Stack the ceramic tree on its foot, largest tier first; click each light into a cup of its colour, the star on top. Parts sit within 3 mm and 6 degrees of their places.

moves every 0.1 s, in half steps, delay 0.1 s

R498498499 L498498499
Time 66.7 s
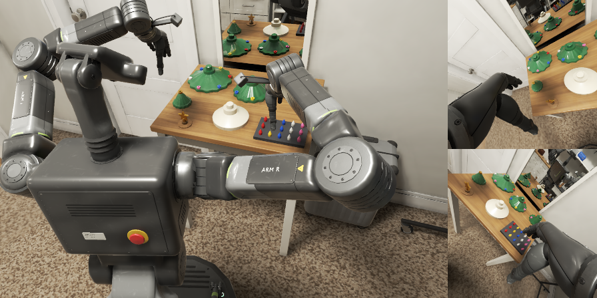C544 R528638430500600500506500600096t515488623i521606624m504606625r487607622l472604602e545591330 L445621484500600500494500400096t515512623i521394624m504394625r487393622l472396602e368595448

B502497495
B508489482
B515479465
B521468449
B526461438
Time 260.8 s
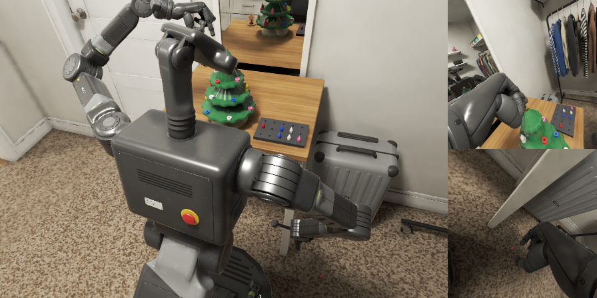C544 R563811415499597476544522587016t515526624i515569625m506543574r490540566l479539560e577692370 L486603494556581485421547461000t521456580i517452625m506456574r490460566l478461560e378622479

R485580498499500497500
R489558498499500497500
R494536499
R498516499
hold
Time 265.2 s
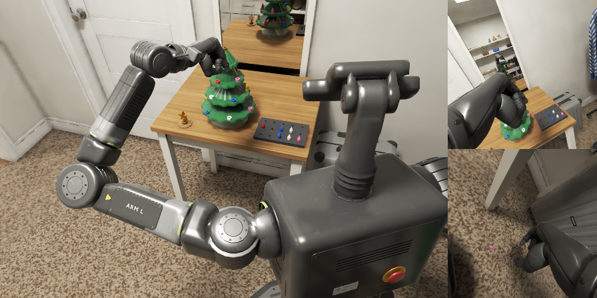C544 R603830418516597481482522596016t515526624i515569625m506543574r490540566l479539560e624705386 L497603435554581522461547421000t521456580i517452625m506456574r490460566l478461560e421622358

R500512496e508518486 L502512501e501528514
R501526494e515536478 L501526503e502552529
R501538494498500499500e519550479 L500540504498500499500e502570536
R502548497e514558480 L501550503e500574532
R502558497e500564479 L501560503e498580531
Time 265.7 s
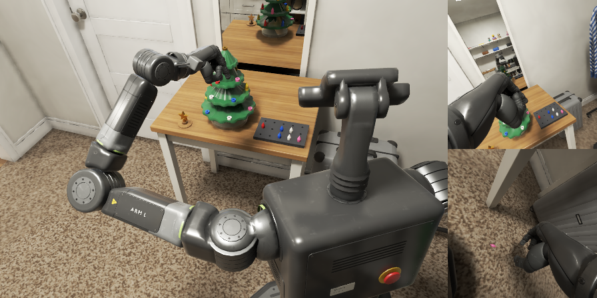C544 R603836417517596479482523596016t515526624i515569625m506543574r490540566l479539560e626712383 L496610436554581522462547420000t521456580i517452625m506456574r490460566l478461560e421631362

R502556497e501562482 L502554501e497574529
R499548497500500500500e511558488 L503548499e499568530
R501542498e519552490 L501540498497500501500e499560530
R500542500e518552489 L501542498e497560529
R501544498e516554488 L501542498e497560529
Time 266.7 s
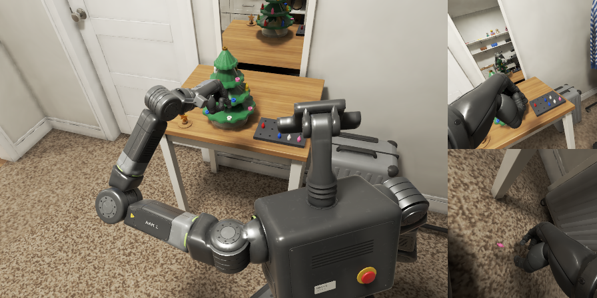C544 R604862416517596479482524595016t515526624i515569625m506543574r490540566l479539560e632741376 L496636437554582521462546420000t521456580i517452625m506456574r490460566l478461560e420665377

R498540503e511554485 L503538495e499558534
R499538502e511554481 L503536495e500558537
R500534504502500501500e510554478 L501532494503500499500e502554540
R498526508e514552476 L502524492e505548544
R497514510e508538474 L503510490502502501500e506530538
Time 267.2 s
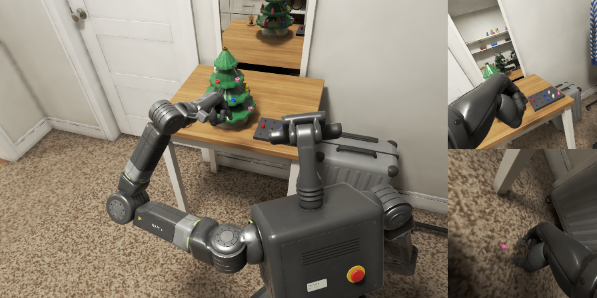C544 R603872417517596479482524595016t515526624i515569625m506543574r490540566l479539560e635755372 L496646437554581522462546420000t521456580i517452625m506456574r490460566l478461560e420680386

R499502509503500502500e499518478 L504496489502502501500e507510525
R500496504e491504488
hold
hold
hold
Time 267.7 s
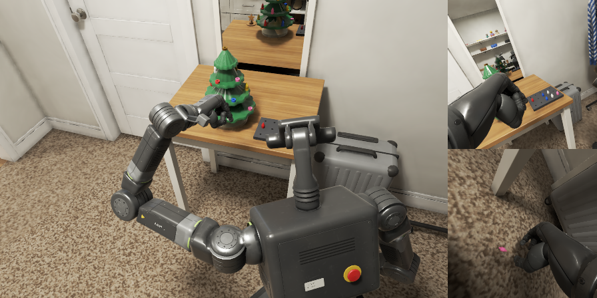C544 R603872418516597481482522596016t515526624i515569625m506543574r490540566l479539560e635760367 L497645435554581522461547421000t521456580i517452625m506456574r490460566l478461560e421683391

R498514496
R496530495501498498500
R497540494
R496540495503496499500
R497536494
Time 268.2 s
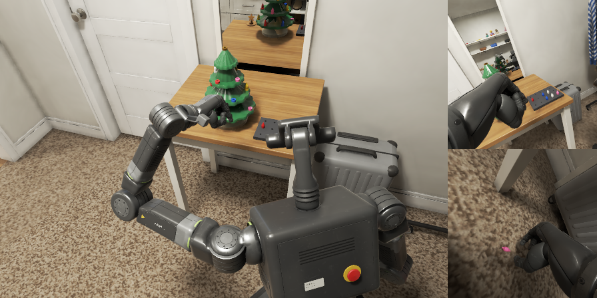C544 R602879417517597481481522596016t515526624i515569625m506543574r490540566l479539560e630762368 L497646435554581522461547421000t521456580i517452625m506456574r490460566l478461560e421684391

R495530493502498501500
R498522496502498501500
R499518495
R498516496
R498516496
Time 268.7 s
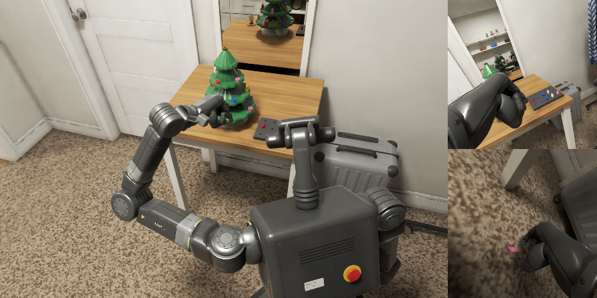C544 R602886416517597483479521596016t515526624i515569625m506543574r490540566l479539560e620766369 L497646435554581522461547421000t521456580i517452625m506456574r490460566l478461560e421684391

R498516499503498499500
R499516497
hold
R498502499
R500498500500500500500
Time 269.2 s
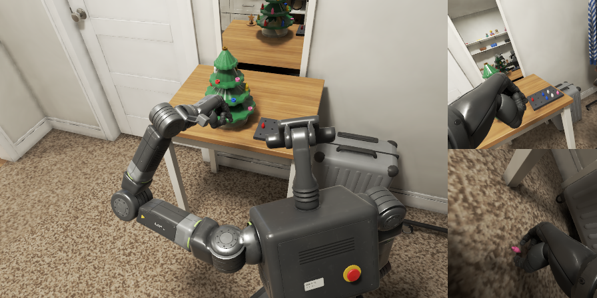C544 R601889416517597484478520596016t515526624i515569625m506543574r490540566l479539560e613767370 L497646435554581522461547421000t521456580i517452625m506456574r490460566l478461560e421684391

hold
hold
hold
R502502501504500500500e497502505
R501506498506500501500t500503499i500497499m500500499l500500499e489502507
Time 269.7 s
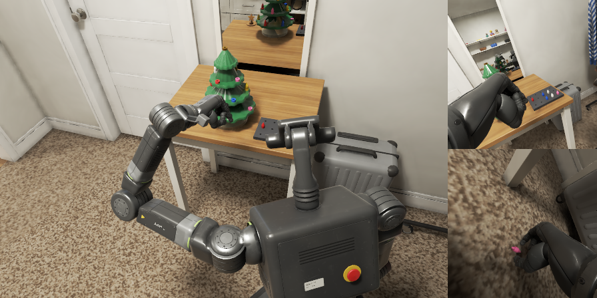C544 R601889416517597485478519596016t515526624i515569625m506543574r490540566l479539560e613767370 L497646435554581522461547421000t521456580i517452625m506456574r490460566l478461560e421684391

R499510497505500503500t500501500i499500500m500501500l501500500e488502514
R499508497505498503500i499500500m499500500l501500500e492502521
R499508497506498501500t500505499i500496499m500500499r500500499l500500499e497502529
R500508500506500501500t501511498i502489497m500500497r500500497l500500497e497500533
R500508500503500502500t500498501i500502501m500500501r500500501l500500501e494502531
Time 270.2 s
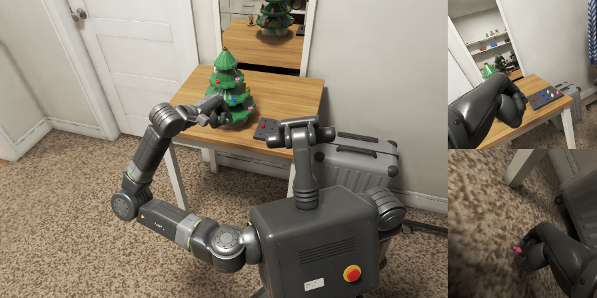C544 R601892415516598490477514596011t515529623i515566625m506543573r490540565l479539559e612767374 L497646435554581522461547421000t521456580i517452625m506456574r490460566l478461560e421684391

R502506501t500500501i500500501m500500501r500500501l500500501e490502525
R502502501502500501500t499495502i499506502m500500502r500500502l500500502
Rt500503500i500499500
R501502498t500499500i499503500
Rt500499500i499503501
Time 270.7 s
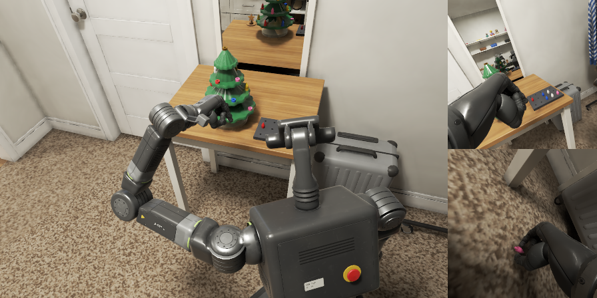C544 R601893416515599492476512596009t515530624i516565625m506543574r490540566l479539560e611768379 L497646435554581522461547421000t521456580i517452625m506456574r490460566l478461560e421684391

R501500498
hold
Ri499505501
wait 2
Rt500505500i500499501
R502500497500500500500
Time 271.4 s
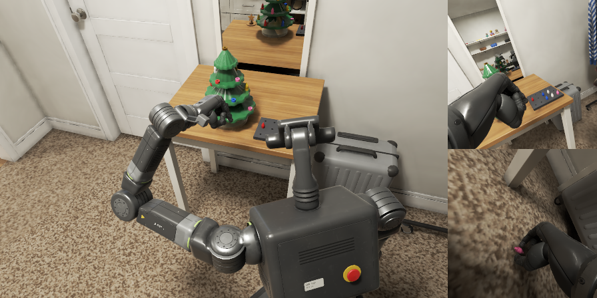C544 R601893416515599492476512596010t515529624i515564625m506543574r490540566l479539560e610768380 L497646435554581522461547421000t521456580i517452625m506456574r490460566l478461560e421684391

R500500496502500501500t500505500i500499501
Rt500505500i500497500
Rt500504500i501496500
Rt500505500i501496500
R501502494t500499500i501495500
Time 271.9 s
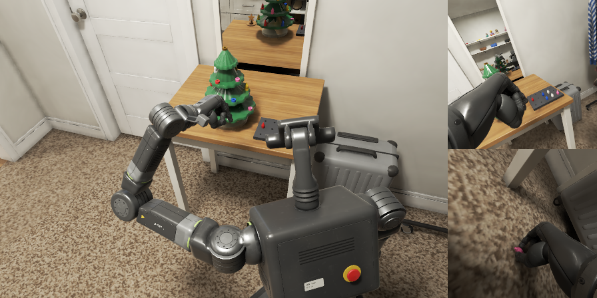C544 R601893416514599493476510597002t515536625i516561626m506543574r490540566l479539560e610768380 L497646435554581522461547421000t521456580i517452625m506456574r490460566l478461560e421684391

Ri501494500
Ri501493499
Rt500503499i500496499
R501500491t501509498i501493497m500500499r500500499l500500499
R502496489t501512497i502489496m500500497r500500497l501500497
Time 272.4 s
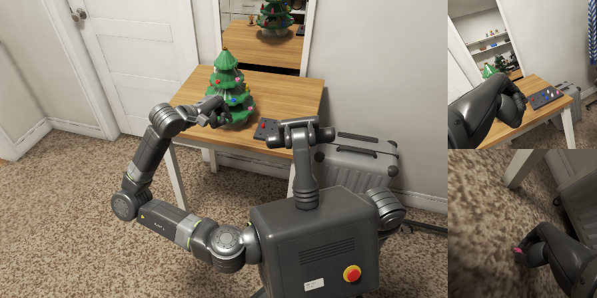C544 R601893417514599493476510597001t515535624i516559626m506544574r490540566l479539560e610768380 L497646435554581522461547421000t521456580i517452625m506456574r490460566l478461560e421684391

R500492493t501510497
R500486500m500500497r500500497
R500484500m500500497r500500497l501500497
R501482498m500500497
R498476499m500500497r500500497
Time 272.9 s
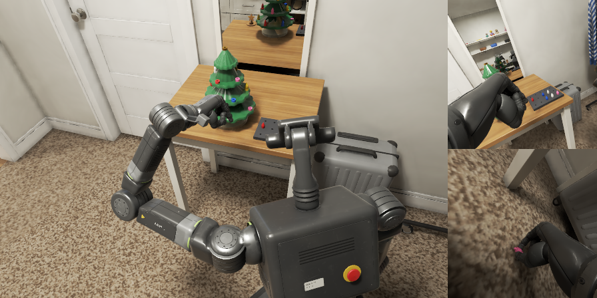C544 R601891416515599492476511597000t515536624i516558626m506544569r490540562l479539556e614767374 L497646435554581522461547421000t521456580i517452625m506456574r490460566l478461560e421684391

R500470500498502499500m500500497r500500497l500500498e501494443
R502468504
R503468506m500500497r500501498l500501498
R504470505498500499500
R505470503496500500500
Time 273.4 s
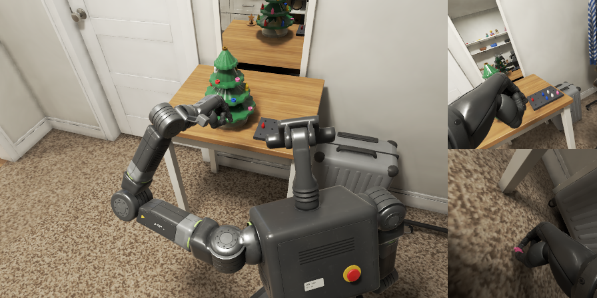C544 R601883416515598491477512597000t515536624i516558626m506544565r491540558l479540553e616766362 L497646435554581522461547421000t521456580i517452625m506456574r490460566l478461560e421684391

R503468502494502499500m500501498r499501499l500501499
R504466505
R506466506496502500500
R509466505496500500500r500501499l500501499
R506470506496500500500
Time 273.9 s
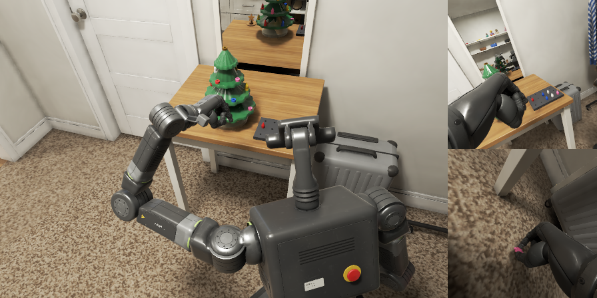C544 R603874418516598487479516596000t515536624i516558626m507545563r490541557l478541551e631761363 L497646435554581522461547421000t521456580i517452625m506456574r490460566l478461560e421684391

R503482502
Rr500502499
hold
hold
R499498502
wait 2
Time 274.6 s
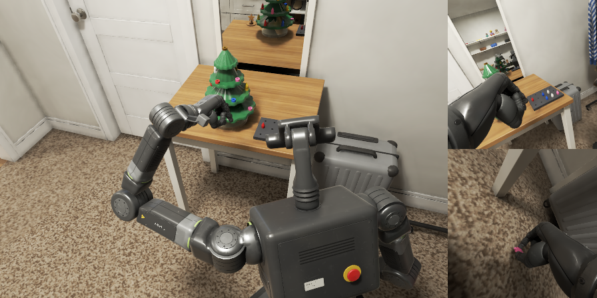C544 R603872418516598486479518596000t515536624i516558626m507545563r490543556l478542551e634760363 L497646435554581522461547421000t521456580i517452625m506456574r490460566l478461560e421684391

hold
R501494503e495498497 L502492497502500501500
R500484504502500501500e487490490 L501480494e504488498
R498468508e478476485 L503466490e507474492
R499456506502500501500e473462487 L503454490502500501500e509462484
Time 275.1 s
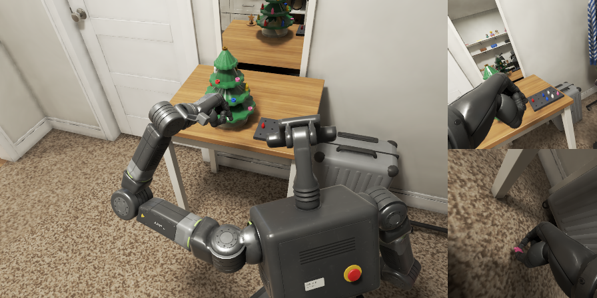C544 R603869419516598486479517596000t515536624i516558626m507545563r490543556l478542551e632758362 L497642435554581523461548421000t521456580i517452625m506456574r490460566l478461560e421681391

R500448504e475452488 L502446492e511452481
R502442501e480448486 L502440497e512448484
R499444502e484450488 L500444500500500500500e512450484
R500452500501500498500e483452493 L502452501e510456483
R500456500e483454497 L500456500e509458480
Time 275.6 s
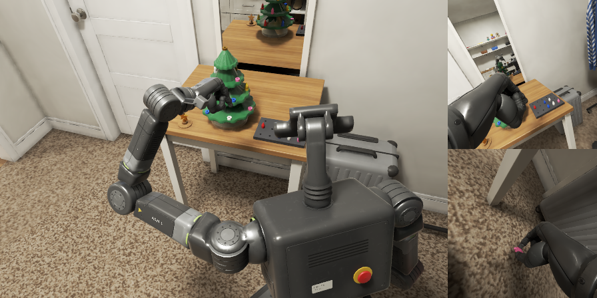C544 R603856421515598487479516596000t515536624i516558626m507545563r490543556l478542551e628747359 L497629433553581523461548421000t521456580i517452625m506456574r490460566l478461560e424670387

R501456498e485452498 L501456498e508456482
R501458498e482454499 L501458498e508458479
R501458498e482454499 L503458499e508458482
R501458498e484454500 L502458501e508458482
R499458497e486454501 L502458501e509458484
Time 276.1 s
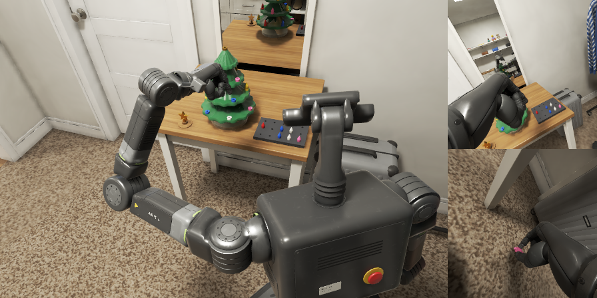C544 R603845420516598488479516596000t515536624i516558626m507545563r490543556l478542551e624735358 L497618434554581523461548421000t521456580i517452625m506456574r490460566l478461560e426658382

R500460496e486454501 L500460500e509460484
R502458497e486454501 L500458500e511460485
R502458497499500502500e483452502 L500458500e511460485
R500458496e483452502 L501458503e510458487
R501460494498500499500e482452503 L501462503498498499500e510460487
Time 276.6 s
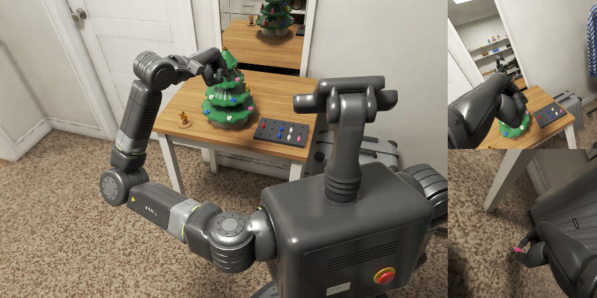C544 R603835420515598487479516596000t515536624i516558626m507545563r490543556l478542551e620723358 L497608434554581523461548421000t521456580i517452625m506456574r490460566l478461560e428648378

R501468494e473454510 L501470503e508466486
R502478497498500499500e470462515 L501480503e507476488
R500490496e481480510 L501492503e505490496
R500498496e493496500 L501500503
R501500498
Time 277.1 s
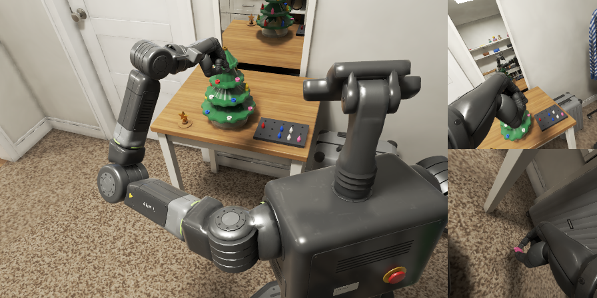C544 R603829418516598486479517596000t515536624i516558626m507545563r490543556l478542551e614713360 L497603435554581523462547421000t521456580i517452625m506456574r490460566l478461560e430641375

L501494498500500500500
hold
hold
B502504496
B505512488
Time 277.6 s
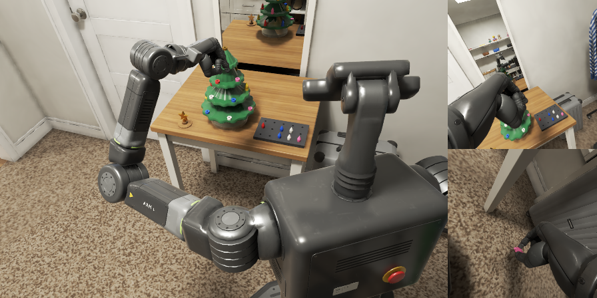C544 R603829418516598486479517596000t515536624i516558626m507545563r490543556l478542551e614713360 L497603435554581522462547421000t521456580i517452625m506456574r490460566l478461560e430641375

Rt502509497 B510522478
B514530470
B518539461
B522546454
B526552447
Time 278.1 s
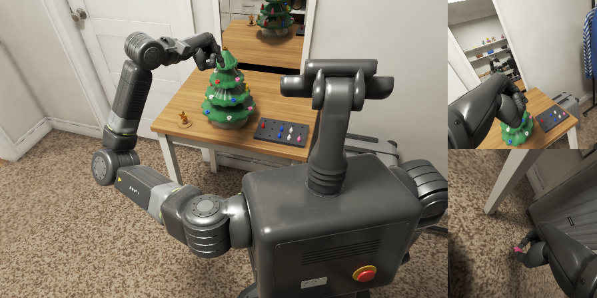C544 R597829416514598485488517598000t516536624i516558626m507545563r490543556l478542551e604713357 L493603444556581517454547425000t521456580i517452625m506456574r490460566l478461560e422641388

B529557442
B530561438
B531563436
B532563435
B532562435
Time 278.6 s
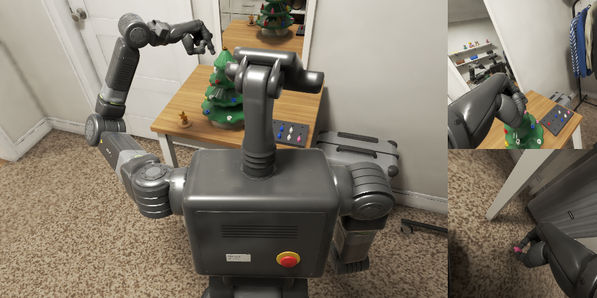C544 R582829414511598482510517598000t516536624i516558626m507545563r490543556l478542551e577713356 L486603464558581504439547437000t521456580i517452625m506456574r490460566l478461560e406641424

B532561436
B530559439
B527555444
B524549450
L506496494 B521543456
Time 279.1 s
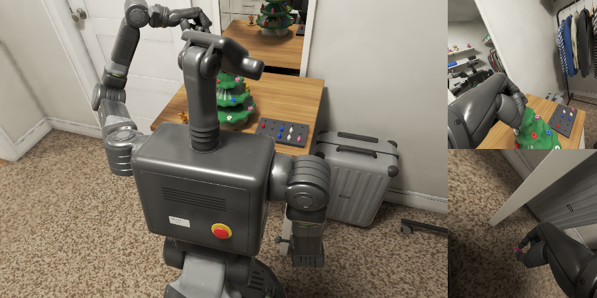C544 R567829416507598480531517593000t516536624i516558626m507545563r490543556l478542551e549713360 L484603486558581491426547451000t521456580i517452625m506456574r490460566l478461560e398641465

B516535465
B512527473
B508517482
B504508491
hold
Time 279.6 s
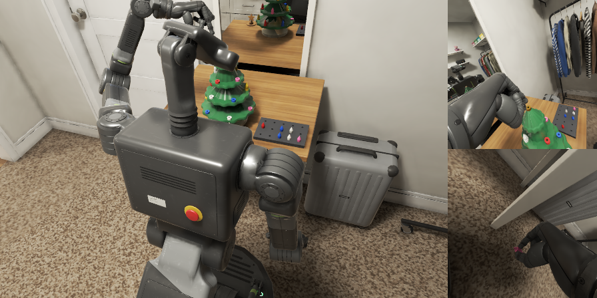C544 R560829418505598479541517590000t516536624i516558626m507545563r490543556l478542551e535713365 L486603496557581485422547459000t521456580i517452625m506456574r490460566l478461560e397641488

hold
hold
hold
hold
hold
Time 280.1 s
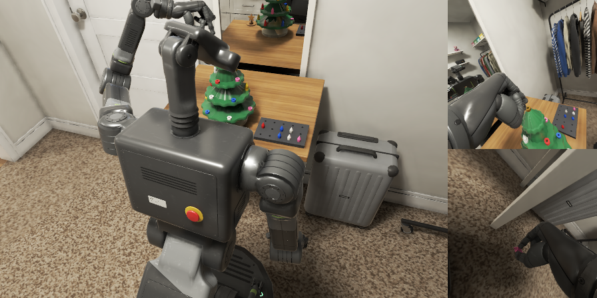C544 R561829418504598479541517590000t516536624i516558626m507545563r490543556l478542551e534713365 L486603496557581485422547459000t521456580i517452625m506456574r490460566l478461560e397641488

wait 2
R503498499
R511496502
R523490504500502500500
R538484506501504498500
R553478508501508498500
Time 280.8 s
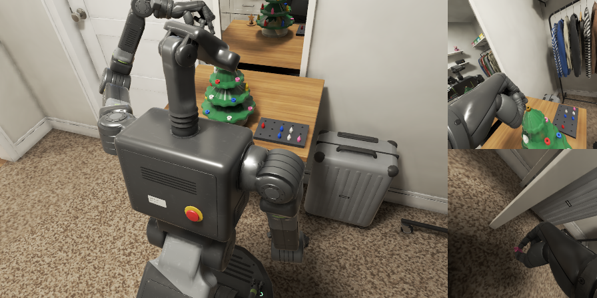C544 R564828419504598479542517589000t516536624i516558626m507545563r490543556l478542551e537713364 L486603496557581486422547459000t521456580i517452625m506456574r490460566l478461560e397641488

R569470512501508498500
R588460516501510498500t500509497
R609446519501514498500
R635424527503516499500
R659396532502518497500
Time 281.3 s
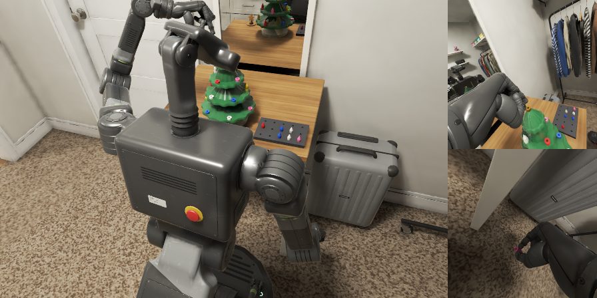C544 R582820422504598480549516586000t516536624i516558626m507545563r490543556l478542551e548710363 L486603496557581486422547460000t521456580i517452625m506456574r490460566l478461560e397641488

R674366538503520495500
R678334543503518495500
R669302547503516495500e611424492
R647282546503510495500e605412489
R618268540504504493500e597404484
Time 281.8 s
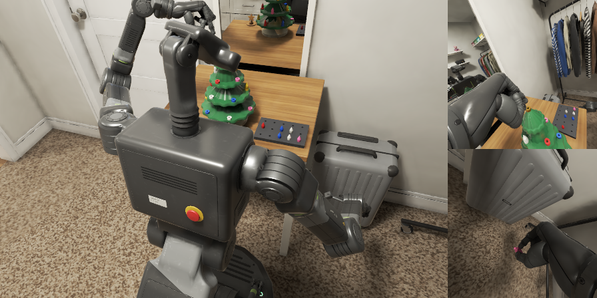C544 R625784432505598481562512577000t515536624i516558626m507545563r490543556l478542551e574697362 L486603496556581485422547460000t521456580i517452625m506456574r490460566l478461560e397641488

R581268531504496493500e585402477 L497498498
R550270522502492492500e574398471
R519288511501488494500e560398468
R497308501503484495500e545402462
R480332491503482495500e533406455
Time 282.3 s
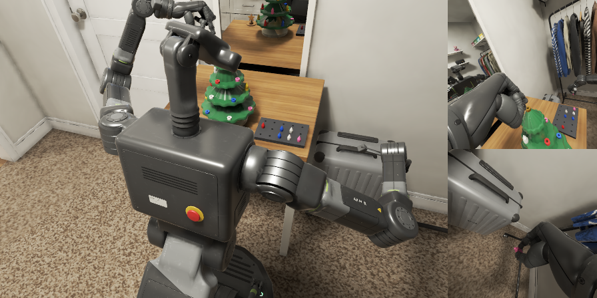C544 R645721440512598485559505580000t515536624i516558626m507545563r490543556l478542551e598666353 L486603496556581486422547460000t521456580i517452625m506456574r490460566l478461560e397641488

R468358484503484495500e523414453
R463392481502486497500e514422455
R465418480503488499500
R471442483503492499500
R477458487503494499500
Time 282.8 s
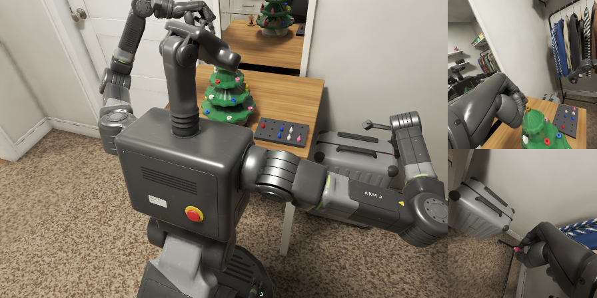C544 R638693436518598489549501587000t515536624i516558626m507545563r490543556l478542551e601649344 L486603496556581486422547460000t521456580i517452625m506456574r490460566l478461560e397641488

R483472490
R488480493500498500500
R491490495500498500500
hold
R498496499
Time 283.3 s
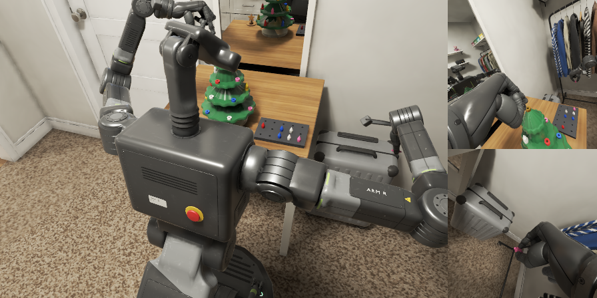C544 R634686434519598490546500589000t515536624i516558626m507545563r490543556l478542551e601640339 L486603496556581486422547460000t521456580i517452625m506456574r490460566l478461560e397641488

hold
hold
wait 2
R497496498
R495496497
hold
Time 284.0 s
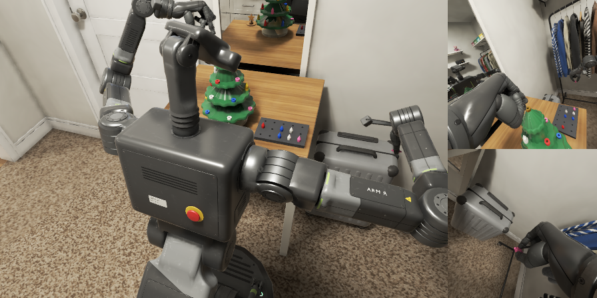C544 R634686434519598490546500589000t515536624i516558626m507545563r490543556l478542551e601640339 L486603496556581486422547460000t521456580i517452625m506456574r490460566l478461560e397641488

hold
hold
R485494510500498500500
R468490523500496500500
R451486536500494500500
